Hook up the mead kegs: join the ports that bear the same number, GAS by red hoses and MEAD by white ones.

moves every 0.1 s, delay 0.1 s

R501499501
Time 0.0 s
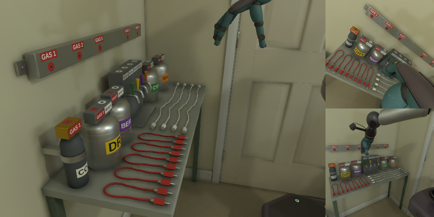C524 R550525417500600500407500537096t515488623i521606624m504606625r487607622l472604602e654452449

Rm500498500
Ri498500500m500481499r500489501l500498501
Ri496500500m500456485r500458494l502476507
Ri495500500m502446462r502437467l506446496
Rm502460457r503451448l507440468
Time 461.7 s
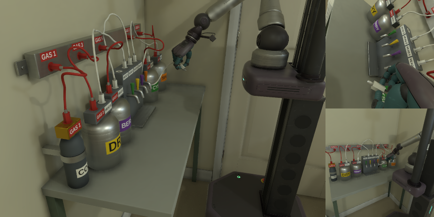C524 R523577539492597523422508438003t520534606i519559607m506545562r490543556l478542551e618474562

R501499499
R501499500
hold
R500497500
R496484498502498504500
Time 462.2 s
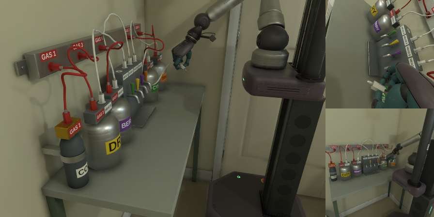C524 R523576539492597523422508438003t520534606i519559607m506545562r490543556l478542551e618474562

R491469495504495507500
R485451492507492512500
R481439491508490514500t501517490i503483490
R478431490509488516500t500513493i502487493m500500499r499501499l500501499
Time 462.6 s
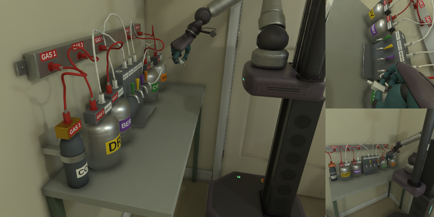C524 R519567538484595527424506435003t519534606i519559607m506545562r490543556l478542551e621473560

R477429488510488517500t500510495i501490495
R474429486509488518500t501513493i503488493
R472430484509488518500t501515491i503485491l500499501
R470431482509487518500t502518490i503483490m500500501r500499501
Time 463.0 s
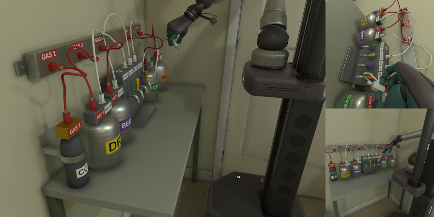C524 R511545535464587533433500426003t518534606i521559608m506545562r489544555l478543550e628473558

R468432481509487518500t503519488i500481488
R467435479509488518500t504521487i503480487l501500500
R466440478509488518500
R464455472508488517500
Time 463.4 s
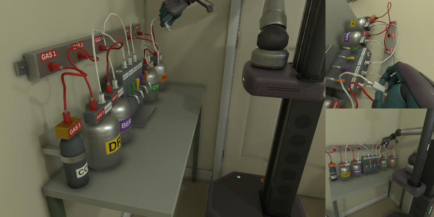C524 R500524530444575535444497417003t519534606i519559607m506545562r489543556l478542551e627474560

R462473467508487517500
R460495461508486517500
R458511458508486517500
R459524457508487516500
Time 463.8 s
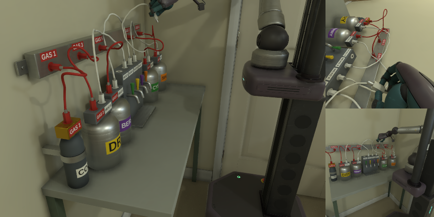C524 R487516520428561532456496410003t519534606i518559607m506545563r489543556l478542551e618473560

R461531458507488515500
R463536460506489514500
R465539463505489513500
R466540465504490513500e441490463
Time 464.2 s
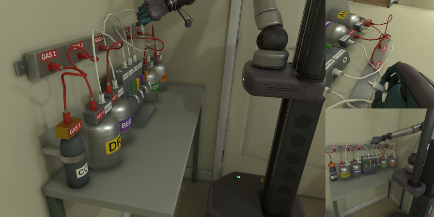C524 R473524507416547527469497405003t519534606i518559607m506545563r489543556l478542551e602468554

R467540466504490513500e439501471
R467539467504491512500
R468538469504491512500
R473532473504492510500t502519488i504482488
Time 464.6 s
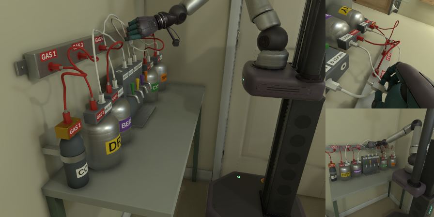C524 R462536496408534519479498402003t519534606i518559607m506545563r489543556l478542551e584466544

R480526479503494508500t501515492i503486492m500500499r500501499
R489515487t500511495i502490495l500501499
Rt500509496i502491496
R499502498t501510495
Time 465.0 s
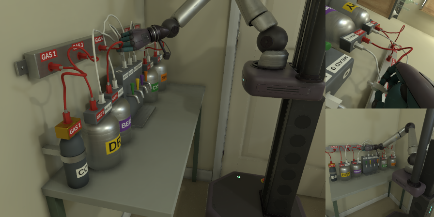C524 R455544490404526514485500401003t519534606i518559608m506545562r490544555l478542550e570473543

Rm500500501l501499501
R501500500
hold
R501501500
R498508500500499500500
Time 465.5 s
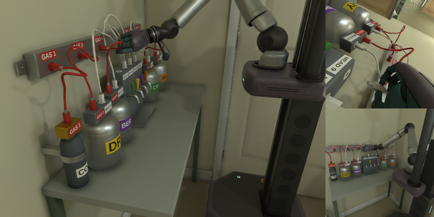C524 R455544490404526514485500401004t519533606i519559608m506545563r490544555l478542550e569473543

R495517501
R494525501
R495528501
R497524501
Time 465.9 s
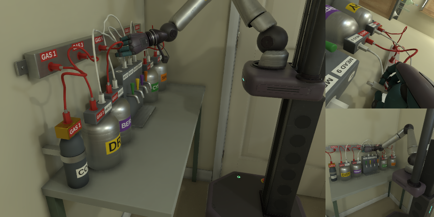C524 R453548490404526513486500401004t519533606i519559608m506545563r490544555l478542550e566476544

R499517501
R500510501
hold
hold
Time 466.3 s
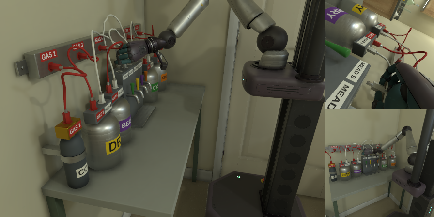C524 R452555490404526513486500401004t519533606i519559608m506545563r490544555l478542550e562480545

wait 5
R502498501
hold
hold
hold
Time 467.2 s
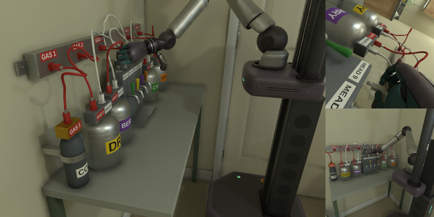C524 R452555490404526513486500401004t519533606i519559608m506545563r490544555l478542550e561480545

hold
R501500500
R501501500
R501503500
R501504500
R501505500
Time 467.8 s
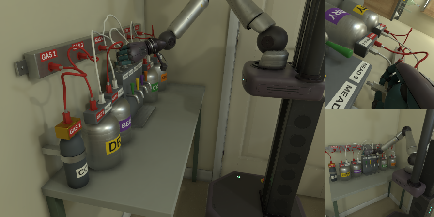C524 R452556490404526513486500401004t519533606i519559608m506545563r490544555l478542550e561480545

R501505500
R501504500
R501503500
hold
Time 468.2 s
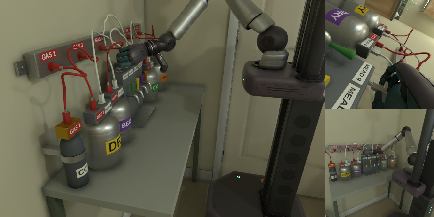C524 R452557490404526513486500401004t519533606i519559608m506545563r490544555l478542550e560481545

Rt501511494i501489494r500499500
Rt502514493i502487493
Rt502516491i503485491
Rt503518490i503483490
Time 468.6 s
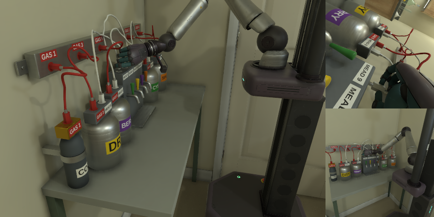C524 R452558490404526513486500401003t519534606i521559608m506545563r490543556l478542551e560482545

Rt503519488i502481488
Rt503521487i504480487
R502501501t504525483i506477484
R502502501t504526482i506476482
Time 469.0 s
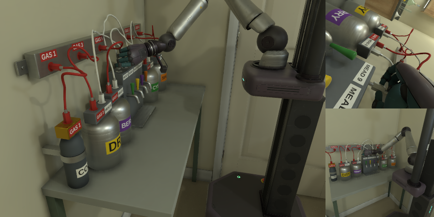C524 R452558490404526513486500401003t518534605i518559607m506545563r490543556l478542551e560482546

R503503503t504527482i506475482
R503505504
R503508505
R503511505
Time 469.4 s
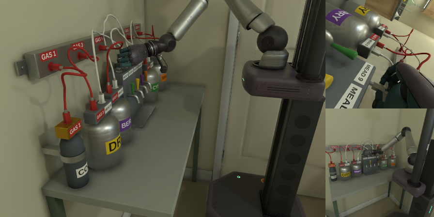C524 R453558490404525513486500401002t518535605i518559608m506545563r490543556l478542551e560482546

R503513506
R502512506
hold
Rt503525482i506473480
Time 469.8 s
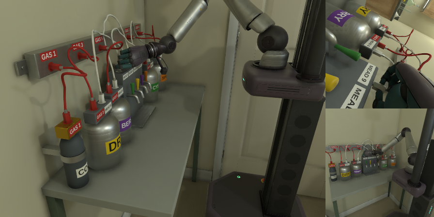C524 R453560491404525513487499401002t518536605i518560608m506545563r490543556l478542551e559483547

R502510505
hold
hold
hold
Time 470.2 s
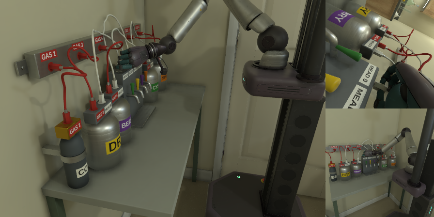C524 R453560491404525513486499401001t516537604i518561608m506545563r490543556l478542551e559484547

R503510505
R503512506
R503513507
R503514508
hold
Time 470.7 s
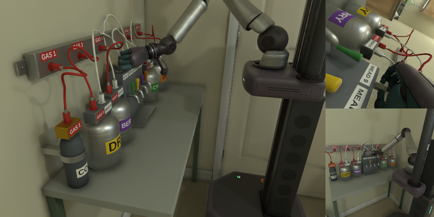C524 R453561491404525513486499401000t515538604i518561608m506545563r490543556l478542551e559484547

hold
hold
Rt507522486i507470479
hold
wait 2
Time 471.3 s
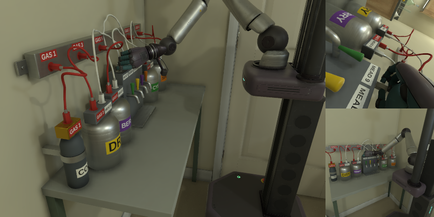C524 R453561492404525513486498401000t514540603i518563609m506545563r490543556l478542551e559485548

R502512506
R501513506
hold
hold
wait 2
